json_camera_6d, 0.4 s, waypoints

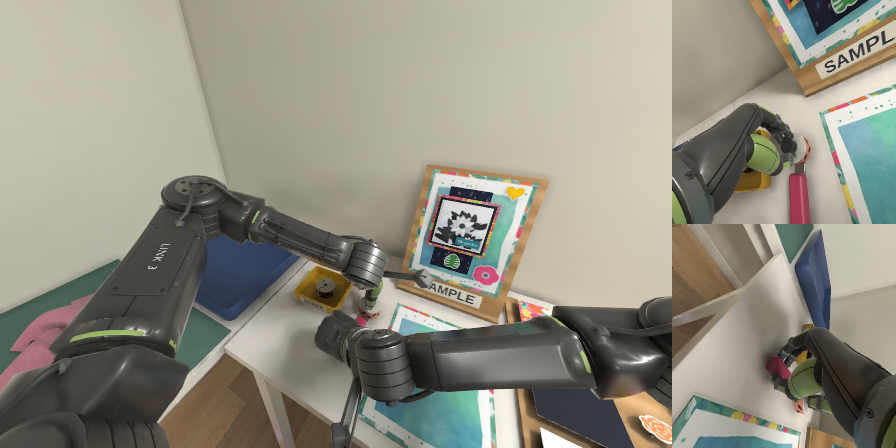R 15 264 481, 26 54 80, -85 -27 45, 20, tips 16 29 124, 24 64 125, 6 64 125, -10 43 56, -22 42 51. L 87 186 559, 0 86 51, -23 50 -84, 18, tips 16 -29 124, 25 -62 126, 6 -62 125, -10 -40 59, -21 -39 54. Base. Camera 494, 0 -86 -51
{"right": {"position": [0.015, 0.264, 0.481], "rotation": [-0.457, 0.800, -0.388, -0.851, -0.268, 0.451], "gripper": 0.020, "thumb": [0.016, 0.029, 0.124], "index": [0.024, 0.064, 0.125], "middle": [0.006, 0.064, 0.125], "ring": [-0.010, 0.043, 0.056], "little": [-0.022, 0.042, 0.051]}, "left": {"position": [0.087, 0.186, 0.559], "rotation": [0.973, 0.117, -0.198, -0.230, 0.496, -0.837], "gripper": 0.018, "thumb": [0.016, -0.029, 0.124], "index": [0.025, -0.062, 0.126], "middle": [0.006, -0.062, 0.125], "ring": [-0.010, -0.040, 0.059], "little": [-0.021, -0.039, 0.054]}, "base": [0.000, 0.000, 0.000]}

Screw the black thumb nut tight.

{"right": {"position": [0.015, 0.264, 0.481], "rotation": [-0.457, 0.801, -0.387, -0.851, -0.268, 0.451], "gripper": 0.006, "thumb": [0.018, 0.051, 0.116], "index": [0.022, 0.053, 0.122], "middle": [0.005, 0.052, 0.120], "ring": [-0.010, 0.043, 0.056], "little": [-0.021, 0.041, 0.051]}, "left": {"position": [0.085, 0.187, 0.559], "rotation": [0.561, 0.426, -0.710, -0.828, 0.290, -0.480], "gripper": 0.003, "thumb": [0.016, -0.043, 0.120], "index": [0.023, -0.053, 0.123], "middle": [0.006, -0.057, 0.123], "ring": [-0.010, -0.041, 0.057], "little": [-0.021, -0.040, 0.052]}, "base": [0.000, 0.000, 0.000]}
